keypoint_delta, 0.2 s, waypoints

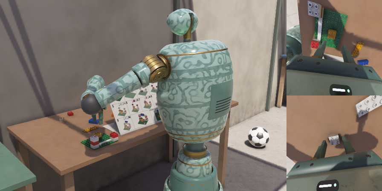R 236 656 2072, 0 100 -1, -59 1 81, 51. L -257 580 1517, -1 100 -1, -70 0 72, 51. Base. Camera 692, 0 28 96, 100 1 0

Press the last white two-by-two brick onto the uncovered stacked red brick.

R501514498498499500499499501 L500500500 B500500500
